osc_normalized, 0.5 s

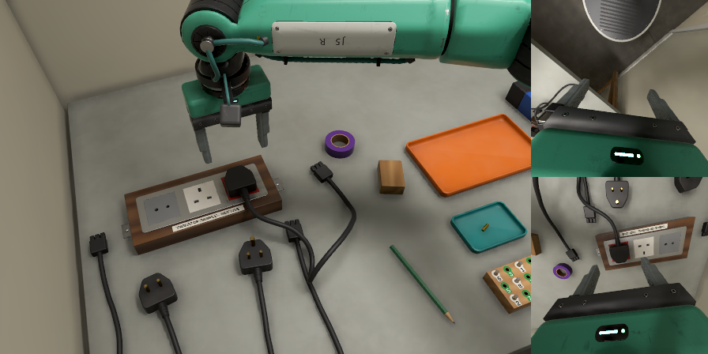R 755 -328 138, 0 0 -100, 62 79 0, 78. L 344 42 203, 0 0 -100, 0 100 0, 110. Camera 446 24 623, 37 -51 -77, -84 -54 -5

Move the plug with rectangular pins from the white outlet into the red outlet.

[-0.001, 0.003, 0.004, 0.000, 0.000, 0.000, -0.42, 0.002, -0.001, -0.001, 0.000, 0.000, 0.000, -1.00]
